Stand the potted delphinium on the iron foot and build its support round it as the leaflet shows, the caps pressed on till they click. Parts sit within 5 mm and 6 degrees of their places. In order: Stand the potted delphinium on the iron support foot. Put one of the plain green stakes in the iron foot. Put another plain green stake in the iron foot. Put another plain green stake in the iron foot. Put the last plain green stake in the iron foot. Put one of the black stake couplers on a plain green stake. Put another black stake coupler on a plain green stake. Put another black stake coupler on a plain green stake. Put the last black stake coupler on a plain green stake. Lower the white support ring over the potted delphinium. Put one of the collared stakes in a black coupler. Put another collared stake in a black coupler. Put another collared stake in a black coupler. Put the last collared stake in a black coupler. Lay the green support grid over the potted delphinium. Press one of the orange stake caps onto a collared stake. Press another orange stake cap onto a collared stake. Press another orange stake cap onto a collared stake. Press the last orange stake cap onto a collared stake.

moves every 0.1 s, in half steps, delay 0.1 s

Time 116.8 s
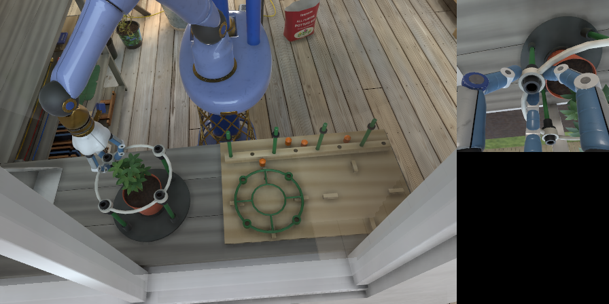C557 R402678361501600501581500441031t500474647i520511646m481511646e447582420

Rt500498500i502501500m497501500
Rt500494499i506503500m493503500
Rt500495500
Rt500497500i504503501m495503501
Ri502502501
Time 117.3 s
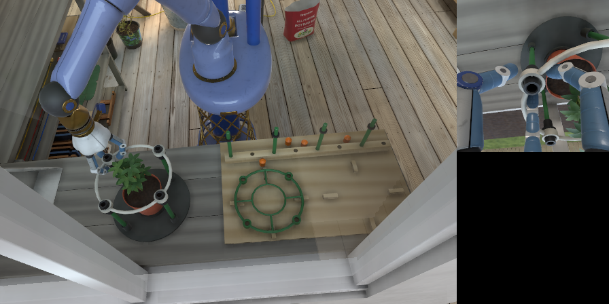C557 R402678361501600501581500441044t500469646i525514646m474514646e447582420

R500488500t500499500i502502501m498502501
R500466500
R508446507t500505500i496497500m504498500
R523436519t500505500
R544434527t500505500m505497500
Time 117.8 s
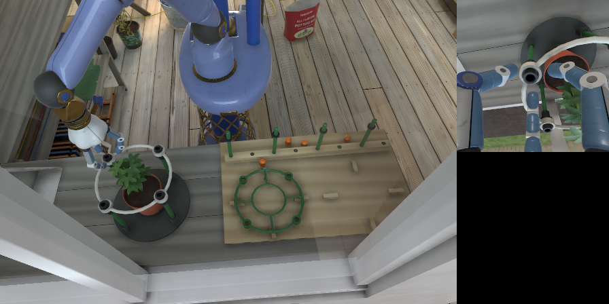C557 R404668363501600501580500441040t500472647i524514647m476514647e450578424

R564434534t500505500i496498500m504497500
R582440537t500503500i496498499m504498499
R594452534502500500500t500508497i489494496m510494496
R600466526502500500500t500502499i498499499m502499499
R603482520t500506498i493496497m508496497
